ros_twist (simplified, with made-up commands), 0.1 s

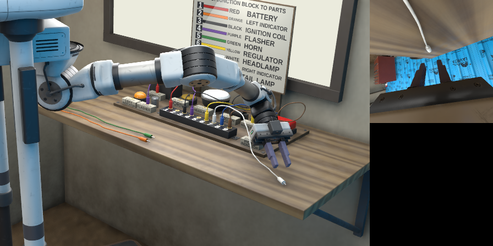R 793 -255 56, -18 -80 -58, 98 -21 0, 29. Base. Camera -218 -1372 727, 49 80 -36, 86 -51 5

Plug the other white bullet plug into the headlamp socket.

twist: {linear: {x: -0.001, y: -0.008, z: -0.017}, angular: {x: 0.00, y: 0.00, z: 0.00}}
gripper: {position: 0.029}
cmd_vel: {linear: {x: 0.000, y: 0.000}, angular: {z: 0.00}}
